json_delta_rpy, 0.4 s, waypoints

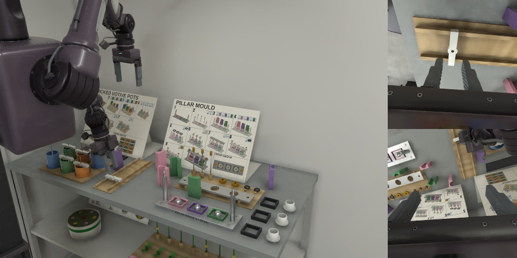R 471 85 421, 0 0 -100, 0 100 0, 110. L 383 137 73, 5 -26 -97, 98 20 0, 31. Base. Camera -325 -970 729, 69 63 -37, 67 -75 -3

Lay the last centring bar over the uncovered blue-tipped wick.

{"right": {"position": {"x": 0.2, "y": 0.0, "z": -0.1}}, "left": {"position": {"x": -0.1, "y": 0.0, "z": -40.4}, "rotation": {"roll": 0.0, "pitch": -0.1, "yaw": 0.0}}, "base": {"forward": 0.1, "left": -0.1, "turn_left": 0.0}}
